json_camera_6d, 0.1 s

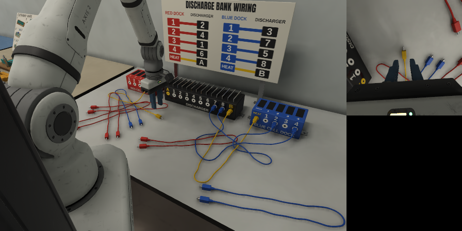R -67 -48 955, 4 83 55, -66 44 -61, 26. Base. Camera 1316, -4 -83 -56
{"arm": {"position": [-0.067, -0.048, 0.955], "rotation": [0.747, 0.346, -0.568, -0.664, 0.435, -0.608], "gripper": 0.026}, "base": [0.000, 0.000, 0.000]}

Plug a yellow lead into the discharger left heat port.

{"arm": {"position": [-0.067, -0.045, 0.957], "rotation": [0.748, 0.345, -0.567, -0.663, 0.436, -0.609], "gripper": 0.026}, "base": [0.000, 0.000, 0.000]}
